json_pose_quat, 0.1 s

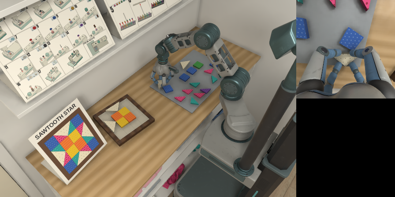R 597 -80 36, 0 0 -100, 65 76 0, 41, tips 0 -30 158, 29 0 157, 0 30 158, -30 0 158. Base. Camera -102 852 1229, 43 -49 -76, -76 -65 -1
{"arm": {"position": [0.597, -0.080, 0.036], "rotation": [0.000, -0.345, -0.939, -0.002], "gripper": 0.041, "thumb": [0.000, -0.030, 0.158], "index": [0.029, 0.000, 0.157], "middle": [0.000, 0.030, 0.158], "ring": [-0.030, 0.000, 0.158]}, "base": [0.000, 0.000, 0.000]}

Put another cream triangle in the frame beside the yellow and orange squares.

{"arm": {"position": [0.597, -0.080, 0.035], "index": [0.030, 0.000, 0.157]}}
